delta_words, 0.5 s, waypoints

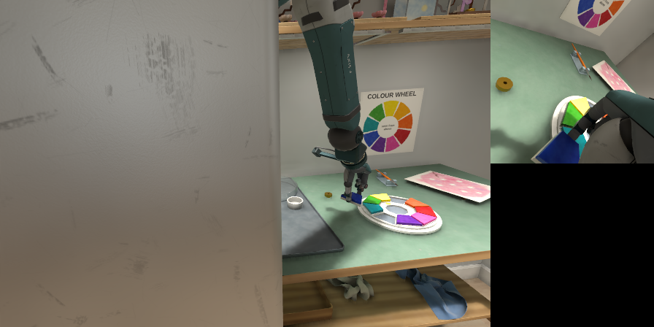R 317 325 622, -2 100 2, 82 0 57, 26, tips 15 18 124, 15 74 125, 7 44 67. Base. Camera 406, -2 31 95, 100 6 0

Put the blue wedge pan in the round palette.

R right 85 down 26 near 34 tipnear 1 cw 6 tipright 1 close 15t500505499i501495499m500500500 B500500499
